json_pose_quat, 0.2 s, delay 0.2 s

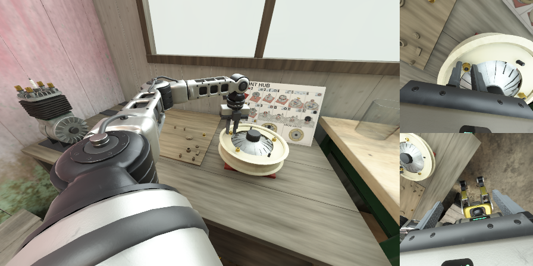R 341 25 488, 0 0 -100, 0 -100 0, 110. L 463 441 114, 0 0 -100, 89 -46 0, 21. Base. Head 60 35. Camera 85 76 451, 42 71 -57, 86 -51 0
{"right": {"position": [0.341, 0.025, 0.488], "rotation": [0.000, -1.000, 0.000, 0.000], "gripper": 0.110}, "left": {"position": [0.463, 0.441, 0.114], "rotation": [0.000, -0.855, -0.518, -0.001], "gripper": 0.021}, "base": [0.000, 0.000, 0.000], "head": [1.040, 0.602]}

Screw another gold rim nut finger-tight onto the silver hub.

{"right": {"position": [0.340, 0.025, 0.488]}, "left": {"rotation": [0.000, -0.860, -0.510, 0.000], "gripper": 0.000}, "head": [1.038, 0.601]}
